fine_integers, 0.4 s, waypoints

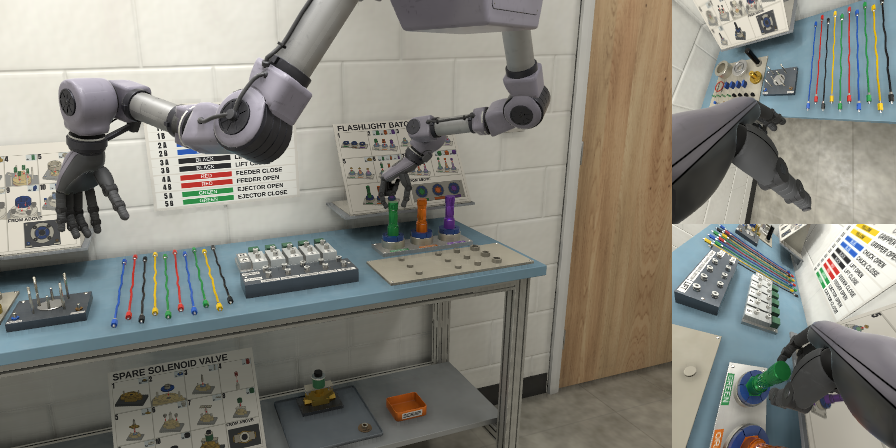R 400 -395 1005, -1 -1 -100, 86 51 -1, 22, tips 15 21 124, 23 73 126, 5 43 74, -11 40 66, -27 38 59. L 491 451 1140, -37 -5 -93, -93 -7 37, 96, tips 15 12 123, 26 -105 124, 5 -106 125, -16 -106 122, -40 -102 103. Base. Camera -441 945 1402, 60 -75 -28, -79 -61 -3
39970,-39540,100461,15469,27317,-250,2203,1457,2095,12397,2277,7250,12564,500,4345,7390,-1132,4026,6611,-2707,3768,5908,49125,45087,114015,20823,-19169,-3494,9600,1502,1198,12309,2592,-10543,12443,500,-10620,12530,-1612,-10634,12168,-3973,-10203,10318,0,0,0

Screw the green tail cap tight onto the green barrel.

40398,-39233,100716,1997,31367,70,2193,1462,2085,12399,2231,7166,12559,500,4346,7371,-1153,4024,6560,-2736,3761,5916,49161,45109,114040,20829,-19173,-3488,9600,1501,1198,12309,2592,-10543,12443,500,-10620,12530,-1612,-10634,12168,-3972,-10203,10318,-5,12,1
